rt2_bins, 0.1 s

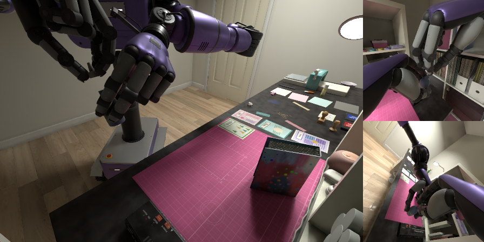R 852 251 384, 15 32 -94, -47 85 22, 8, tips 25 63 217, 41 93 219, 11 103 219, -18 75 98, -39 73 89. L 866 283 291, 48 -46 -75, -86 -42 -30, 34, tips 27 -51 217, 42 -108 219, 11 -114 219, -18 -75 98, -38 -74 89. Camera 1225 467 487, -84 -1 -54, -3 100 2

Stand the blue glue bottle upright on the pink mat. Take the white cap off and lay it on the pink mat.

0 128 128 128 128 129 128 255 128 128 128 128 128 128 128 128 128 128 128 128 128 128 128 120 140 123 126 128 136 227 128 128 128 128 128 128 128 128 128 128 128 128 128 128 128
